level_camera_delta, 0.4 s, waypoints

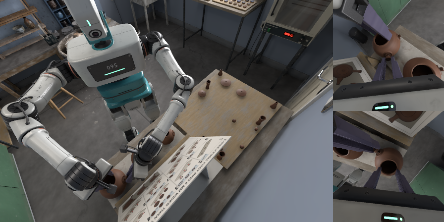R -326 685 99, -18 98 10, -53 -1 -85, 54. L -232 720 116, -52 81 -27, -12 24 96, 19. Base. Camera 836, -7 84 54, 100 9 0

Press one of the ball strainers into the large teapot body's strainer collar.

R497513501502500501500 L492506497499499499481 B500500500
